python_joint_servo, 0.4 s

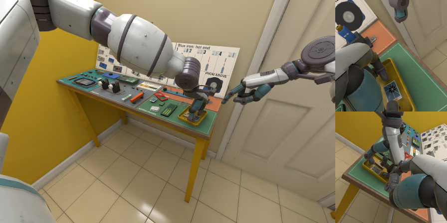R joints 117 28 -66 82 108 -76 -43, 794 35 104, -1 11 -99, -9 99 11, 0, tips 44 96 117, 40 136 150, 7 50 80. L joints -14 135 40 117 77 -48 70, 722 208 9, -15 1 -99, -99 5 15, 27, tips 24 -26 133, 25 -91 135, 9 -54 92. Torso joints 286. Camera 248 49 398, 67 45 -59, 56 -83 0
right.servo_j([2.035, 0.489, -1.159, 1.435, 1.892, -1.320, -0.756])
right.gripper.move(0.000)
right.move_thumb(0.044, 0.096, 0.117)
right.move_index(0.040, 0.136, 0.150)
right.move_middle(0.007, 0.050, 0.080)
left.servo_j([-0.248, 2.353, 0.690, 2.037, 1.350, -0.835, 1.222])
left.gripper.move(0.027)
left.move_thumb(0.024, -0.026, 0.133)
left.move_index(0.025, -0.091, 0.135)
left.move_middle(0.009, -0.054, 0.092)
torso.move(0.286)

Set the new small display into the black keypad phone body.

right.servo_j([2.036, 0.487, -1.159, 1.435, 1.891, -1.320, -0.754])
right.move_thumb(0.045, 0.096, 0.118)
right.move_index(0.040, 0.135, 0.150)
left.servo_j([-0.194, 2.312, 0.685, 2.037, 1.402, -0.854, 1.159])
left.move_index(0.025, -0.090, 0.135)
